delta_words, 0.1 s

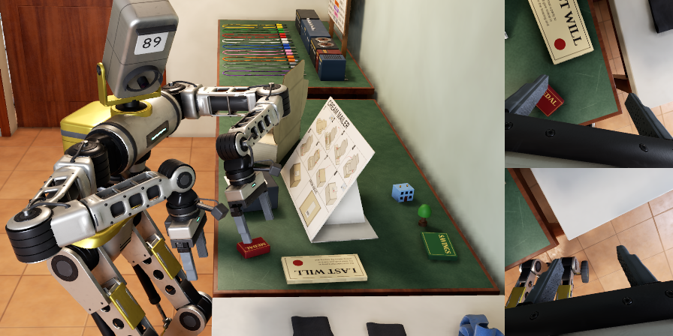R -98 768 1087, 19 98 -4, -18 0 -98, 76. L 33 777 1255, 31 94 -16, -45 0 -89, 110. Base. Camera 915, 1 44 90, 100 -3 0

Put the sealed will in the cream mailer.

R left 1 tipaway 0 L left 1 tipaway 0 B500500539
